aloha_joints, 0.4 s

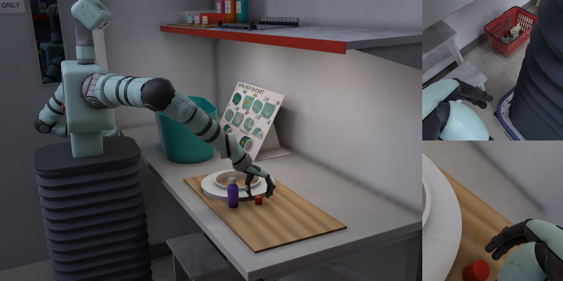R joints 67 88 -102 96 51 -29 85, 467 -492 903, 0 0 -100, 97 -26 0, 43, tips 13 11 104, 20 67 106, 5 67 106. L joints -42 23 -2 125 72 -88 24, 87 243 770, -54 -35 -77, -84 22 49, 81, tips 13 10 103, 18 -89 104, 3 -90 105. Torso joints 318. Base. Camera -94 -1700 1501, 30 91 -29, 94 -33 -5
[-0.729, 0.404, -0.028, 2.184, 1.250, -1.542, 0.413, 1.00, 0.013, 0.010, 0.103, 0.018, -0.089, 0.104, 0.003, -0.090, 0.105, 1.163, 1.541, -1.773, 1.667, 0.886, -0.500, 1.477, 0.54, 0.013, 0.011, 0.104, 0.020, 0.067, 0.106, 0.005, 0.067, 0.106, 0.318, 0.000, 0.000, 0.000]

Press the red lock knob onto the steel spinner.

[-0.730, 0.404, -0.028, 2.184, 1.250, -1.541, 0.413, 1.00, 0.013, 0.010, 0.103, 0.018, -0.089, 0.104, 0.003, -0.090, 0.105, 1.120, 1.517, -1.756, 1.643, 0.832, -0.477, 1.505, 0.37, 0.013, 0.018, 0.104, 0.020, 0.060, 0.106, 0.005, 0.061, 0.106, 0.318, 0.000, 0.000, 0.000]
